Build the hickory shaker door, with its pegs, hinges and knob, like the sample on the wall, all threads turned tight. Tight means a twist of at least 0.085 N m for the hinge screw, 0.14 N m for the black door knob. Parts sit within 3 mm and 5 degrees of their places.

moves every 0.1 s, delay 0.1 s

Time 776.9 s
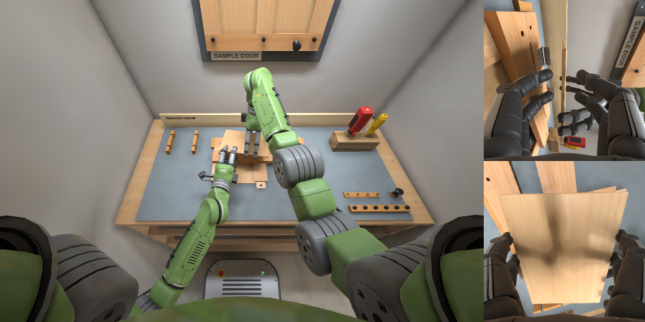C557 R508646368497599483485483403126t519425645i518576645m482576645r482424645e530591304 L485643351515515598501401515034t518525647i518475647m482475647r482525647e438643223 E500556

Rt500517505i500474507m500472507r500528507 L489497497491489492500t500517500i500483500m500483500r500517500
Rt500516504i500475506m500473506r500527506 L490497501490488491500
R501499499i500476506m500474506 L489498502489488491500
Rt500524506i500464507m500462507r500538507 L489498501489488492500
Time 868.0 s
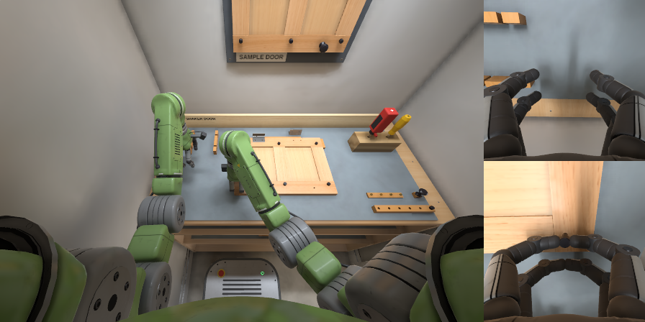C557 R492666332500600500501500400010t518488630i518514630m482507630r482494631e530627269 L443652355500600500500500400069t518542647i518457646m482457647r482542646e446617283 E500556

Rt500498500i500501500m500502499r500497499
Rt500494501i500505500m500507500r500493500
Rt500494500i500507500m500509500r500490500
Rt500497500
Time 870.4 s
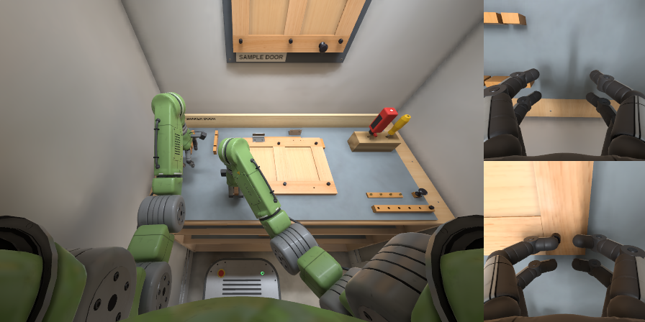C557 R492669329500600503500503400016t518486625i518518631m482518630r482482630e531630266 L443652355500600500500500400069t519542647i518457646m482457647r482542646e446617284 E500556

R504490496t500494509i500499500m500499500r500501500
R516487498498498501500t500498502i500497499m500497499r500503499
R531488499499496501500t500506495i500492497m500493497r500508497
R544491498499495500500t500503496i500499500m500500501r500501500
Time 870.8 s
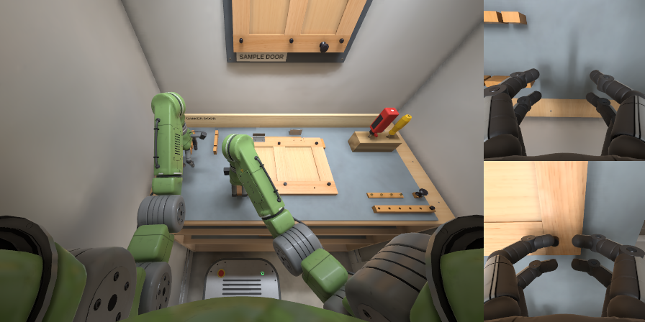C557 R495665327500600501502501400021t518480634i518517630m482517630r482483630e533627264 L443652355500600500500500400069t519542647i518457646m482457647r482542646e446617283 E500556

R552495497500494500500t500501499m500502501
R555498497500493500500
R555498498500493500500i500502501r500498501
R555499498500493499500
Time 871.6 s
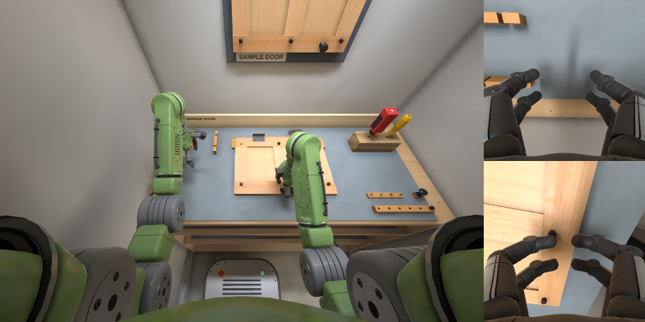C557 R542662326499600500521501402017t518484631i518516631m482517630r482483630e546623252 L443652355500600500500500400069t519542647i518457646m482457647r482542646e446617283 E500556

R555499493500493498500
R555500492500493498500
R555500493500493499500
R555500492500494499500
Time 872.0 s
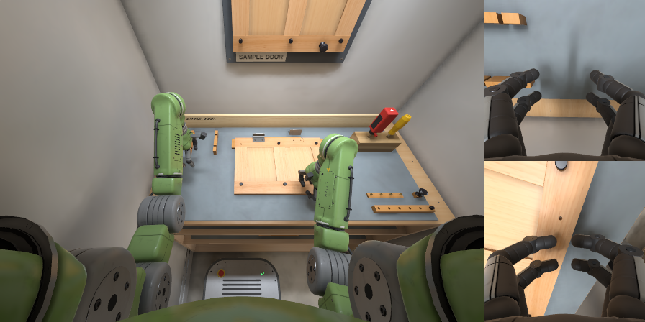C557 R566662323499600500532501405017t518484631i518516631m482517630r482483630e549621251 L443652355500600500500500400069t519542647i518457646m482457647r482542646e446617283 E500556

R555500492500494499500
R555499492500493499500
R554499492500493499500
R554499492500493499500
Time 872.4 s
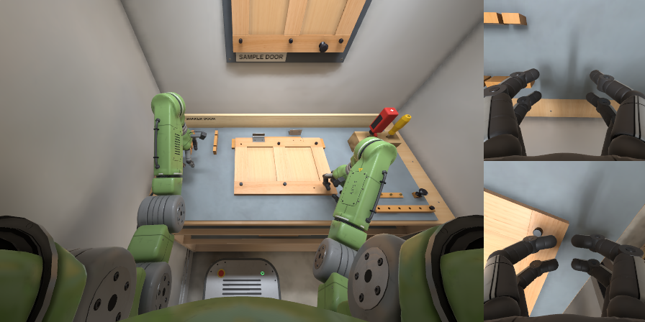C557 R590662320499600500541501409017t518484631i518516631m482517630r482483630e553619254 L443652355500600500500500400069t519542647i518457646m482457647r482542646e446617283 E500556

R555499491500493499500
R555500490500493499500e522490512
R554500490500494498500e524488512 Le500501501
R554499490500494498500
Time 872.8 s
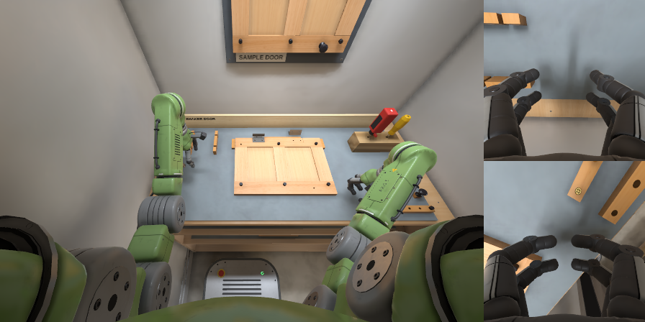C557 R610663317499600500549501413017t518484631i518516631m482517630r482483630e562615259 L443652355500600500500500400069t519542647i518457646m482457647r482542646e446617283 E500556

R554499489501493499500
R554499488501493499500
R554499487500493499500
R554498487500493499500
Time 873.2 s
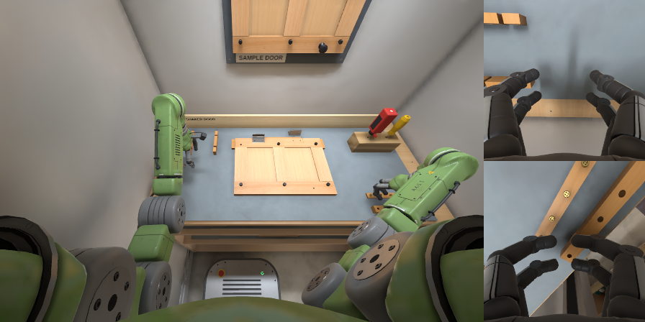C557 R637663311499600500558501419017t518484631i518516631m482517630r482483630e575612264 L442652355500600500500500400069t519542647i518457646m482457647r482542646e446618283 E500556

R553498487500493498500
R553498488500494498500
R553498488501494499500
R548498489501494499500
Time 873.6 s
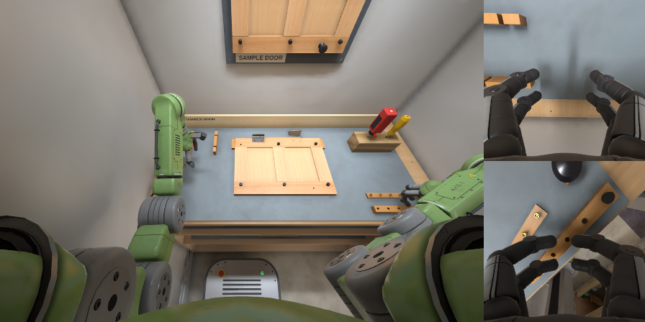C557 R660663306499600500566500425017t518484631i518516631m482517630r482483630e591606268 L442652355500600500500500400069t519542647i518457646m482457647r482542646e445618283 E500556

R540499490500495498500
R526503494500497498500
R512507497501498499500e510502501
R503505499
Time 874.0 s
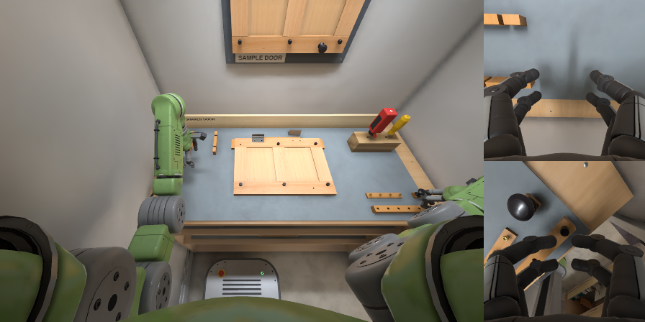C557 R675665303499600500571500429017t518484631i518516631m482517630r482483630e605599270 L442652355500600500500500400069t519542647i518457646m482457647r482542646e445618283 E500556

hold
R499498500
hold
hold
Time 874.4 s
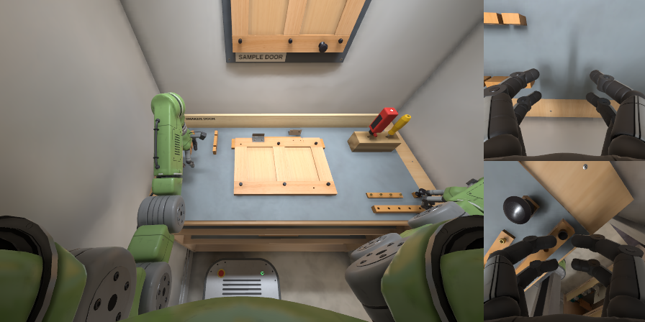C557 R675665303500600500571501430017t518484631i518516631m482517630r482483630e606600269 L442652355500600500500500400069t519542647i518457646m482457647r482542646e445617283 E500556

hold
hold
R498499500
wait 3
R498504499
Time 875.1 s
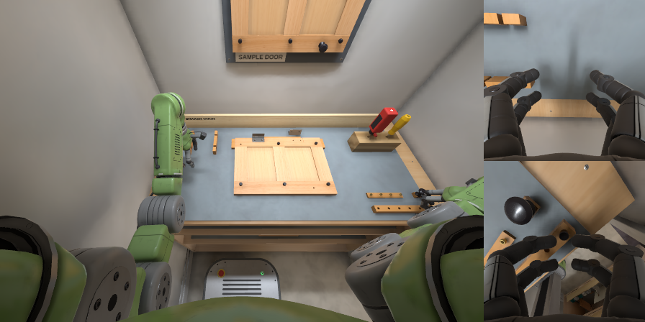C557 R675665303500600500571500430017t518484631i518516631m482517630r482483630e606600270 L442652355500600500500500400069t519542647i518457646m482457647r482542646e445617283 E500556

R498508500
R498509500499500499500
R499508500
R498505499500500500500
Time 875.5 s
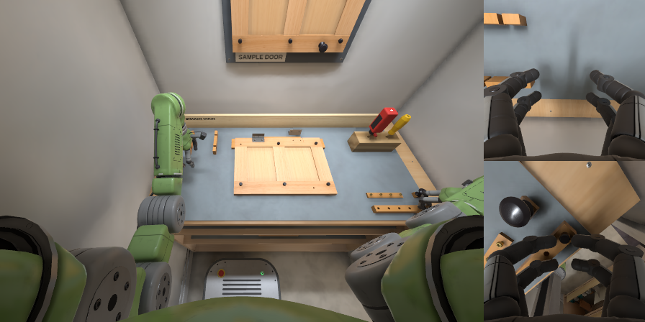C557 R675668303500600500571500430017t518484631i518516631m482517630r482483630e605601270 L442652355500600500500500400069t519542647i518457646m482457647r482542646e445617283 E500556

R499500499
hold
Rt500503500i500497500m500498500r500503500
Rt500505500i500495500m500495500r500505500
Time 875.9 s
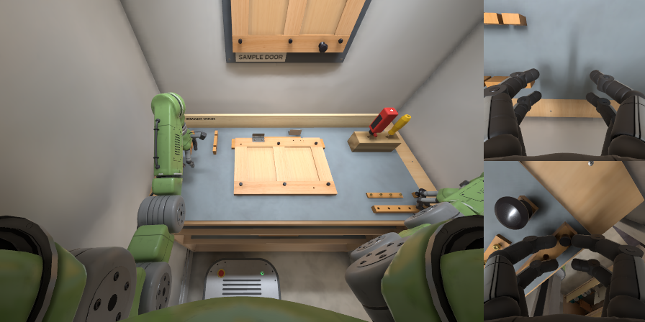C557 R675670303500600500571500430017t518484630i518516630m482517630r482483630e605602270 L442652355500600500500500400069t519542647i518457646m482457647r482542646e445617283 E500556

hold
Rt500501500i500500501m500495500r500505500
Rt500498500m500495500r500505500
Rm500495500r500505500
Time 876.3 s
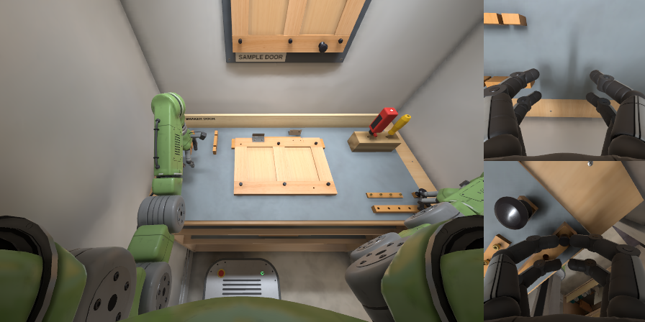C557 R675670303500600500571500430011t518487631i518514631m482512630r482488630e605602270 L442652355500600500500500400069t519542647i518457646m482457647r482542646e445617283 E500556

Rm500495500r500505500
Rm500495500r500505500
Rt500502500i500497499m500499499r500502499
Rt500504498i500494497m500496497r500504497
hold
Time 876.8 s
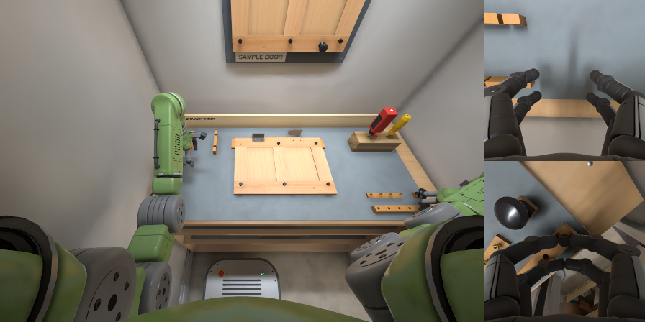C557 R675670303500600500571500430013t518485631i518514631m482507631r482494631e605602270 L442652355500600500500500400069t519542647i518457646m482457647r482542646e445617283 E500556

Rt500504498i500494497m500495497r500504497
Rt500504499i500494498
hold
hold
R499494499t500506497i500490496m500492496r500507496
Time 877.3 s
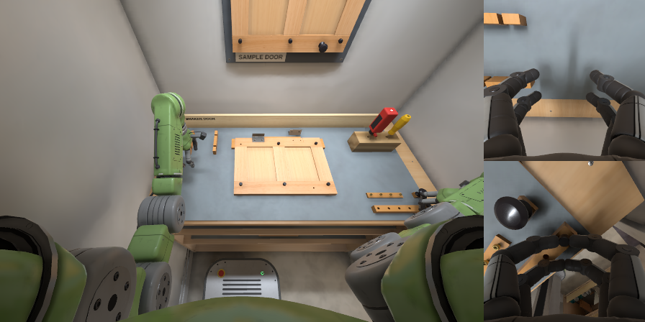C557 R675670303500600500571500430010t518487630i518513630m482506630r482494630e605602270 L442652355500600500500500400069t519542647i518457646m482457647r482542646e445617283 E500556

R498489500t500509495i500486492m500488492r500512492
R494483502i500485492m500487492r500513492
R487482504500501500500t500510495i500485492r500514492
R472487511500502500500t500510494
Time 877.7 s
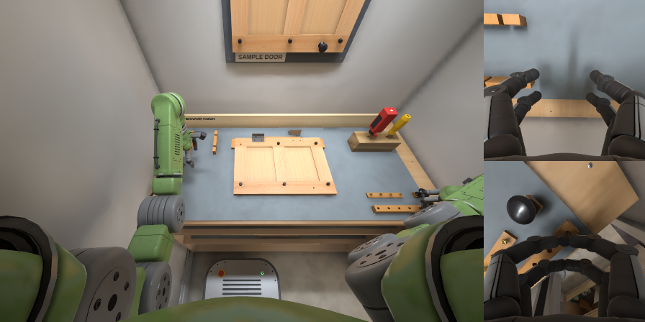C557 R673665304500600500571500430008t518488630i518512630m482506630r482494630e604601270 L442652355500600500500500400069t519542647i518457646m482457647r482542646e445617283 E500556

R457495516500503500500
R450498520500503500500
R449498520500503501500
R450499520500504501500
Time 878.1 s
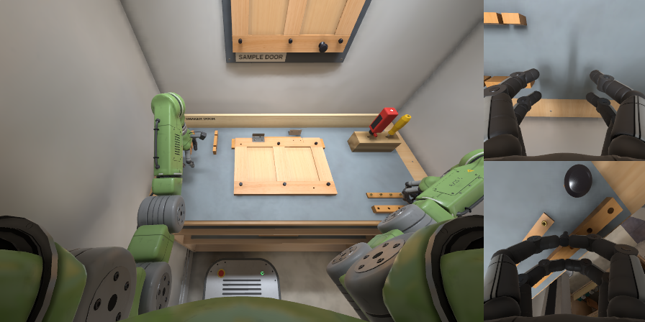C557 R656663312501600500568499427008t518488630i518512630m482506630r482495630e592606270 L442652355500600500500500400069t519542647i518457646m482457647r482542646e446617283 E500556

R450500520500504501500
R450499520500503501500
R450499521500503501500
R450499521500504501500
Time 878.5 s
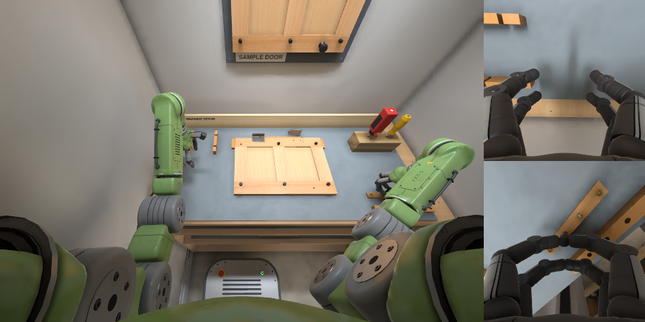C557 R634662321501600500564500423008t518488630i518512630m482506630r482495630e578610269 L442652355500600500500500400069t519542647i518457646m482457647r482542646e446617283 E500556

R450499520500504501500
R450498520500503500500
R450499520500503500500
R450499520500503501500
